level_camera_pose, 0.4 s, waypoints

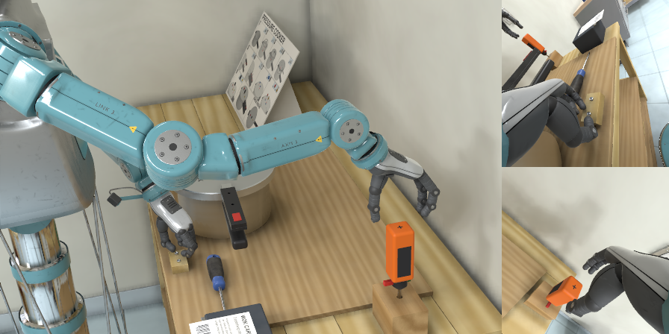R 211 734 1193, 0 100 0, 98 0 21, 72, tips 15 3 124, 21 90 126, 4 90 125. L -230 965 1444, 0 100 0, -79 0 61, 9, tips 18 -30 107, 18 -64 108, 7 -44 74. Base. Camera 994, -3 46 88, 100 7 0
R553683548500600500598500521072t500500500i500500500m500500500 L443741611500600500421500561009t500500500i500500500m500500500 B500500500

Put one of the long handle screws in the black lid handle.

Rt500501500 L442741611500600500421500561009t500501501i500501500
